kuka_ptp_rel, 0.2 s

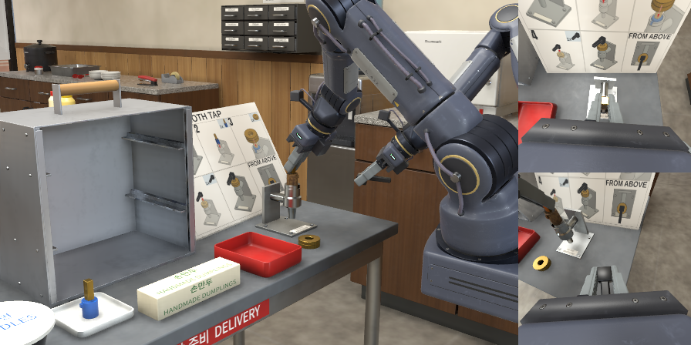R joints 34 42 40 131 28 -32 106, 481 -125 109, 67 31 -68, 42 -91 0, 23. L joints -7 44 24 102 -90 44 -91, 568 39 158, 60 0 -80, 0 -100 0, 11. Torso joints 467. Base. Camera -308 1131 486, 65 -72 -24, -74 -67 0

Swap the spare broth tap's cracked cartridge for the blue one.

R: GRIP(0.0)
L: PTP_REL {A1 2.62, A2 -3.81, A3 1.51, A4 1.27, A5 3.26, A6 -2.15, A7 -6.77}
L: GRIP(0.0)
